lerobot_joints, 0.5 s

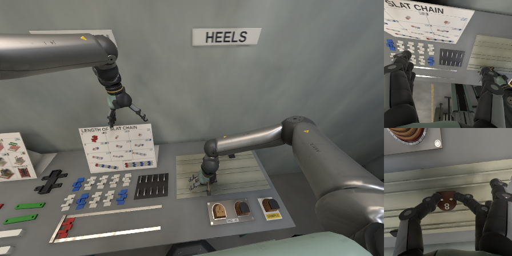R joints 78 31 -112 107 -63 -21 78, 427 -126 869, 5 2 -100, 7 100 2, 23, tips 0 -23 144, 23 82 143, 0 18 145, -23 82 143. L joints 122 21 -128 72 -75 36 -134, 640 222 1197, 0 0 -100, 0 -100 0, 126, tips 0 76 145, 23 -74 147, 0 -74 147, -23 -74 147. Torso joints 862. Base. Camera 138 -11 1593, 71 -10 -69, -14 -99 0
{"right_j1.pos": 77.6, "right_j2.pos": 30.6, "right_j3.pos": -112.2, "right_j4.pos": 107.4, "right_j5.pos": -63.4, "right_j6.pos": -21.4, "right_j7.pos": 77.9, "right_grip.pos": 18, "right_thumb_x.pos": 0.0, "right_thumb_y.pos": -22.9, "right_thumb_z.pos": 144.1, "right_index_x.pos": 23.0, "right_index_y.pos": 82.0, "right_index_z.pos": 143.3, "right_middle_x.pos": 0.0, "right_middle_y.pos": 18.0, "right_middle_z.pos": 145.0, "right_ring_x.pos": -23.0, "right_ring_y.pos": 82.3, "right_ring_z.pos": 143.1, "left_j1.pos": 121.7, "left_j2.pos": 20.8, "left_j3.pos": -128.2, "left_j4.pos": 71.8, "left_j5.pos": -75.1, "left_j6.pos": 35.7, "left_j7.pos": -134.3, "left_grip.pos": 100, "left_thumb_x.pos": 0.0, "left_thumb_y.pos": 75.7, "left_thumb_z.pos": 144.9, "left_index_x.pos": 23.0, "left_index_y.pos": -74.1, "left_index_z.pos": 146.5, "left_middle_x.pos": 0.0, "left_middle_y.pos": -74.1, "left_middle_z.pos": 146.5, "left_ring_x.pos": -23.0, "left_ring_y.pos": -74.1, "left_ring_z.pos": 146.5, "t1.pos": 862.1, "forward.pos": 0.0, "left.pos": 0.0, "turn_left.pos": 0.0}

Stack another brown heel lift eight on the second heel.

{"right_j1.pos": 78.4, "right_j2.pos": 39.8, "right_j3.pos": -114.5, "right_j4.pos": 124.5, "right_j5.pos": -67.7, "right_j6.pos": -18.8, "right_j7.pos": 83.9, "right_grip.pos": 6, "right_thumb_x.pos": 0.0, "right_thumb_y.pos": -6.9, "right_thumb_z.pos": 138.1, "right_index_x.pos": 23.0, "right_index_y.pos": 80.6, "right_index_z.pos": 143.6, "right_middle_x.pos": 0.0, "right_middle_y.pos": -5.0, "right_middle_z.pos": 135.1, "right_ring_x.pos": -23.0, "right_ring_y.pos": 81.2, "right_ring_z.pos": 143.2, "left_j1.pos": 121.6, "left_j2.pos": 20.7, "left_j3.pos": -128.3, "left_j4.pos": 71.6, "left_j5.pos": -75.1, "left_j6.pos": 35.8, "left_j7.pos": -134.4, "left_grip.pos": 100, "left_thumb_x.pos": 0.0, "left_thumb_y.pos": 75.7, "left_thumb_z.pos": 144.9, "left_index_x.pos": 23.0, "left_index_y.pos": -74.1, "left_index_z.pos": 146.5, "left_middle_x.pos": 0.0, "left_middle_y.pos": -74.1, "left_middle_z.pos": 146.5, "left_ring_x.pos": -23.0, "left_ring_y.pos": -74.0, "left_ring_z.pos": 146.5, "t1.pos": 861.9, "forward.pos": -0.1, "left.pos": 0.1, "turn_left.pos": 0.0}
